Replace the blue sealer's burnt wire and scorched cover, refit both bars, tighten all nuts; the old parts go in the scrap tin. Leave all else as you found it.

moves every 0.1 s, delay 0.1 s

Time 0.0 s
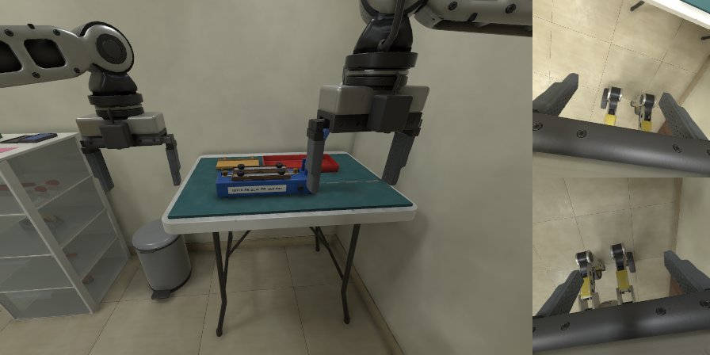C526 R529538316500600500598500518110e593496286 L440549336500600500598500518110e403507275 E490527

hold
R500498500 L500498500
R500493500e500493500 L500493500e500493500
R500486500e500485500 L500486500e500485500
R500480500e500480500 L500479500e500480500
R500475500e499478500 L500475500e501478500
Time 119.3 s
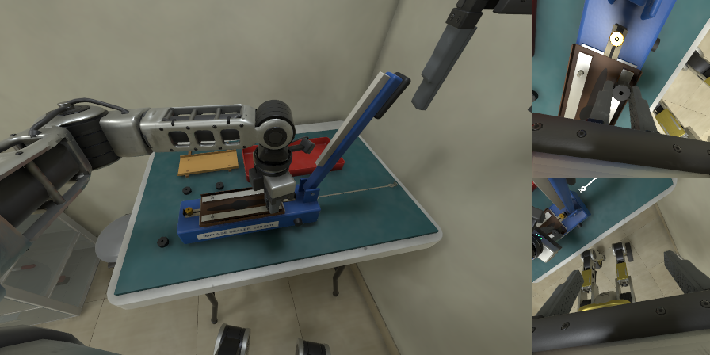C547 R556531303500600500599500485110e607489253 L501602321500600500554500416023e429550314 E509547

L500500500500444500500e501504499
L500500500500444500500
L500500500500444500500
L500500500500444500500
L500500500500443500500
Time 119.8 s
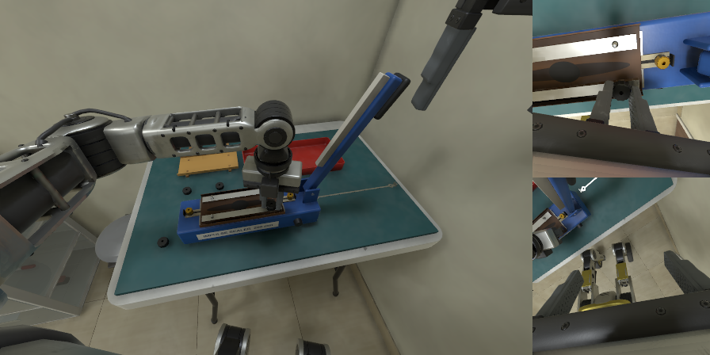C547 R556531303500600500599500485110e607489253 L501602321500600500600500505023e429554313 E509547

L500500500500443500500e501505499
L500499500500444500500
L500499500500444500500
L500499500500448500500
L500500500500467500500
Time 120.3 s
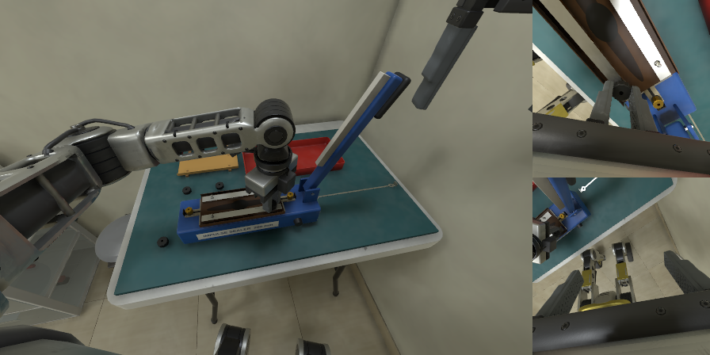C547 R556531303500600500599500485110e607489253 L501602321500600500547500588023e430557312 E509547

L500500500500488500500
hold
hold
L500494500
L499488501
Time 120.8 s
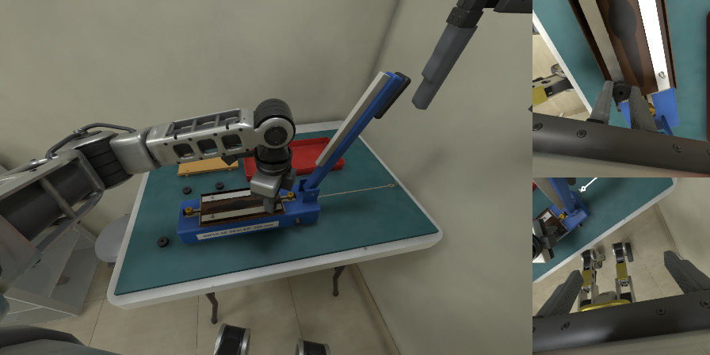C547 R556531303500600500599500485110e607489253 L501601321500600500537500593023e430558312 E509547

L491483506500497500500
L480482514500494500500
L467489522500490500500e473490496
L458498528500487500500e466492492
L454504530500486500500
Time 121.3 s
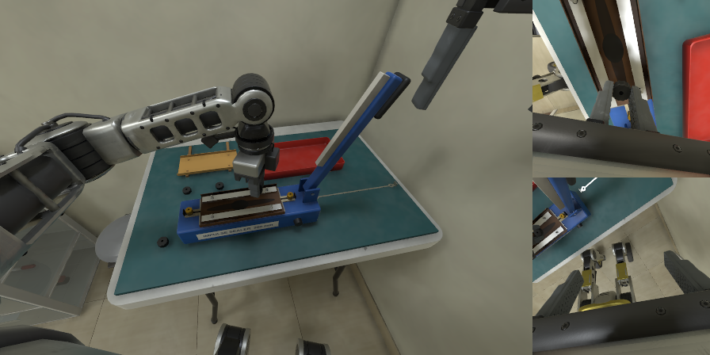C547 R556531303500600500599500485110e607489253 L488595330500600500523500597023e419553310 E509547

L454507530500486500500
L455512528500485500500
L455517526500485501500
L455522525500486501500
L457526522500486500500
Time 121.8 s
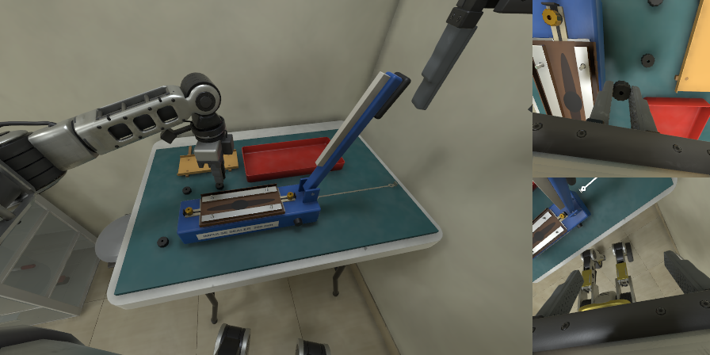C547 R556531303500600500599500485110e607489253 L463602345500600499496501600023e405554303 E509547

L463530518501488500500
L470532514501490500500e490505491
L482531509500494500500
L493528504500498500500
L499522501
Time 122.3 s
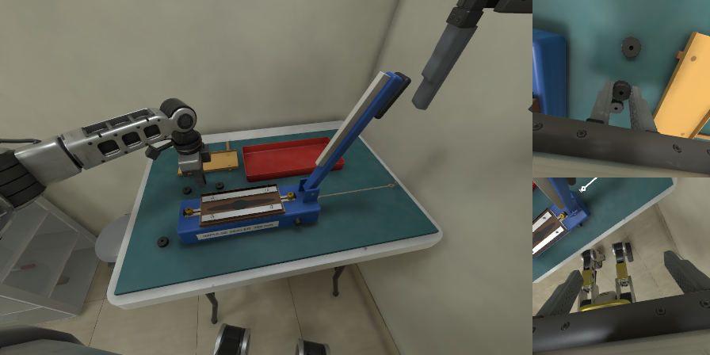C547 R556531303500600500599500485110e607489253 L449619351500600499481501598023e401558298 E509547

L500516500
L500508500
hold
hold
L500500500500499500510
hold
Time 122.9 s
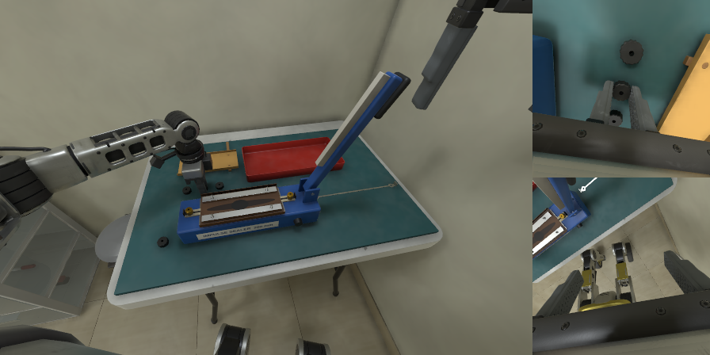C547 R556531303500600500599500485110e607489253 L449623351500600500481500598023e401560298 E509547

L500500500500500500500
hold
L500496500
L500490500
L500489500
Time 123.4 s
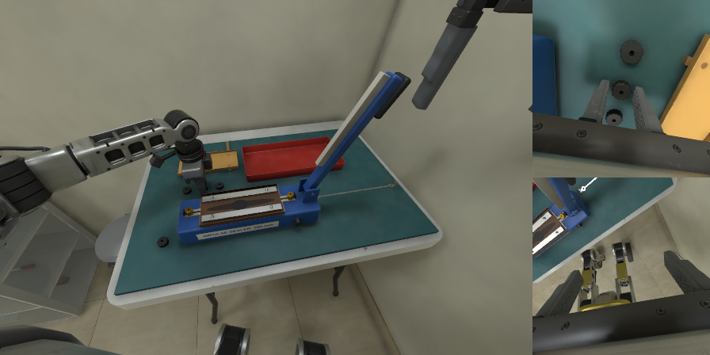C547 R556531303500600500599500485110e607489253 L449621351500600500481500598033e401559298 E509547

L500494500
hold
hold
hold
L504483497501509500488
L508467494502520500500
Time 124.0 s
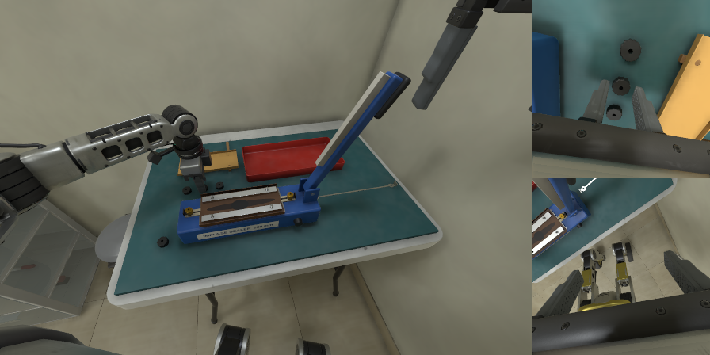C547 R556531303500600500599500485110e607489253 L449619351500600500482500598030e400558298 E509547

L513467490504535500500
L518477487504548500500e496488501
L522482485504554499500e496489501
L523483484504554497500
L522484483504554496500
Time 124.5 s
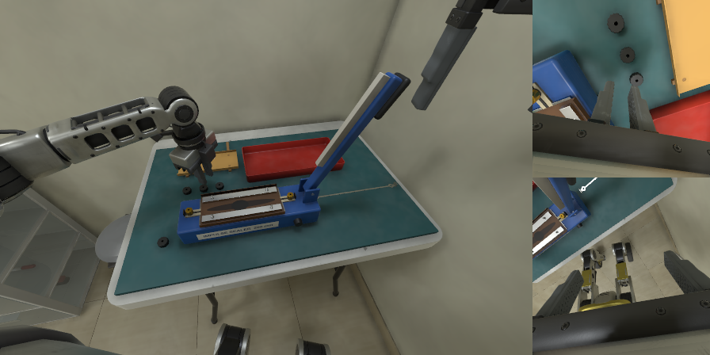C547 R556531303500600500599500485110e607489253 L459604344504600506558492581021e398552298 E509547

L522485482503555495500
L523487481502555494500
L524488480501555494500
L523491478500555495500e510498508
L522494476499555496500e512497510
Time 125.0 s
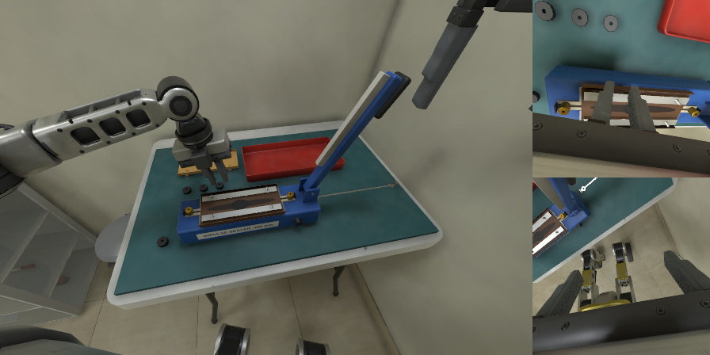C547 R556531303500600500599500485110e607489253 L471596334518598499598482492021e399551300 E509547

L521497474498555497500
L519500474498554497500
L516504477498551498500
L513507481499545499500
L510506486500534500500
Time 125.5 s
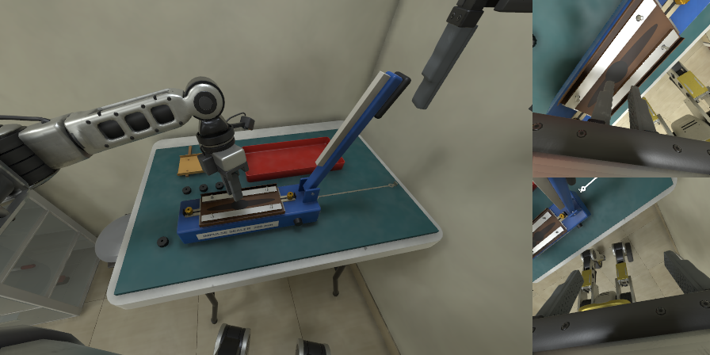C547 R556531303500600500599500485110e607489253 L481596321512597479546476415021e410552306 E509547

L506505491500523500500
L503503495500512500500
L501501498500505500500
hold
hold
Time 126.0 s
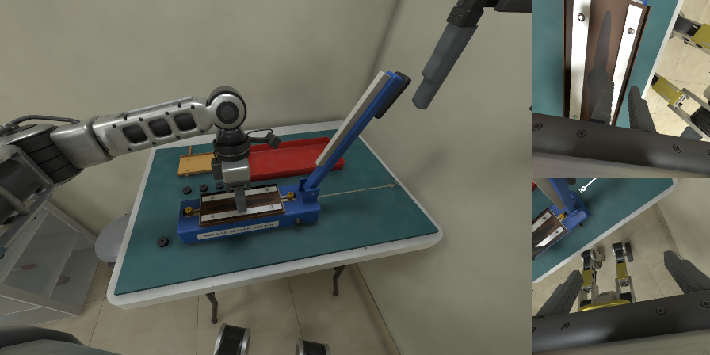C547 R556531303500600500599500485110e607489253 L484598317505597477518476405021e413553308 E509547

L500508500
L500515500
L500516500
L500513500
L500508500
